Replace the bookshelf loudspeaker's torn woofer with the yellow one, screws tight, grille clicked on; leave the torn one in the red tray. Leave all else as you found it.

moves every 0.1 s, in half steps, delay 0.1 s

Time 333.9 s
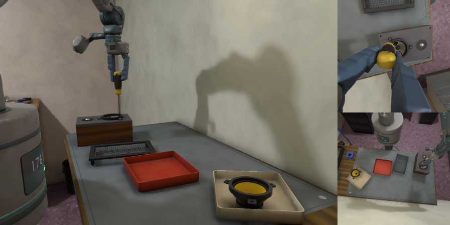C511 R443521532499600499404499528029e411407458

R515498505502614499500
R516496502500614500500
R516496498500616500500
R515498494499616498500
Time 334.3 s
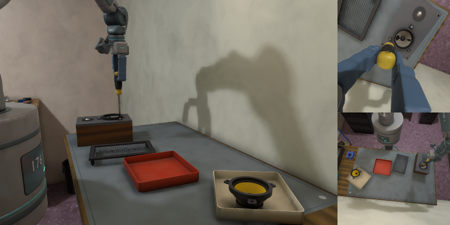C511 R446521533499600500450499587029e413408459

R513498490499614498500
R512498487499614498500
R509498486499606498500
R503502490499558498500
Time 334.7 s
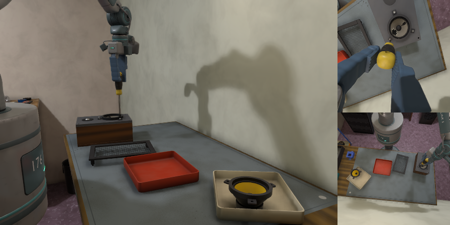C511 R450521532499600500545500589029e415408458

R499508496499510498500
R497506499500494500500
R498500501500496500500
hold
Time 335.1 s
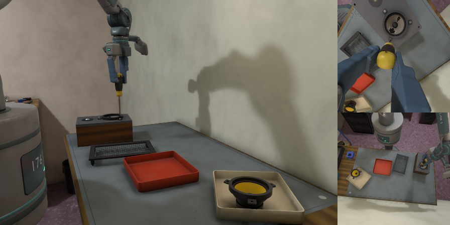C511 R451523531500600500565500576029e415409459

hold
R492498501502452499500
R487500505503404501500
R483500507501388502500
